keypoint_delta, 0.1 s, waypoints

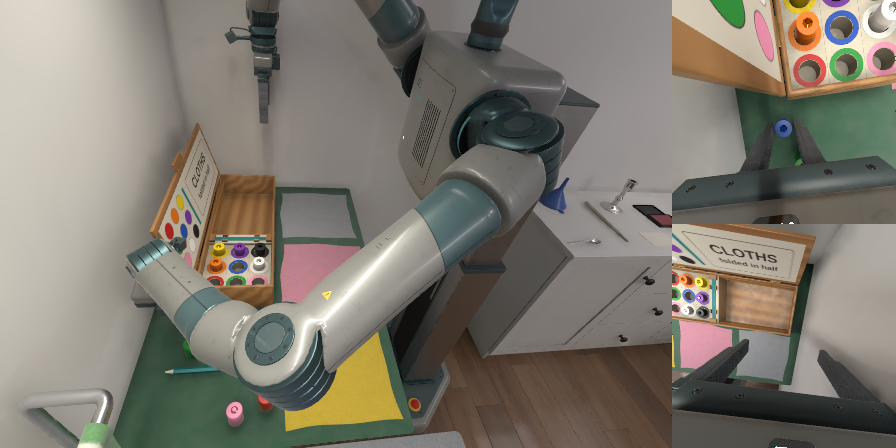R -171 419 1000, 0 100 0, -13 0 99, 128. L -276 721 451, -3 98 21, 99 0 12, 37. Camera 1546, 8 65 76, 99 -12 0

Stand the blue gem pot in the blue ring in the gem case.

R500500500500500501500500501 L500500500495500499505500501
